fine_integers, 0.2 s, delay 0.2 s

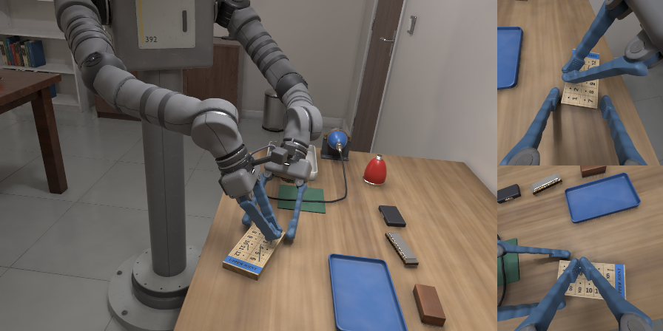R 766 11 845, 32 39 -86, 77 -64 0, 0. L 718 32 823, 41 -53 -74, -79 -61 0, 87. Camera 1280 -342 1303, -78 44 -45, 46 89 6
76622,1117,84514,-25690,-11959,-6960,0,71832,3212,82342,23967,-11739,9183,8672

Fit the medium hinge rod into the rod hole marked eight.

76624,1114,85483,-25694,-11944,-6937,0,71829,3210,82344,23968,-11740,9183,8672
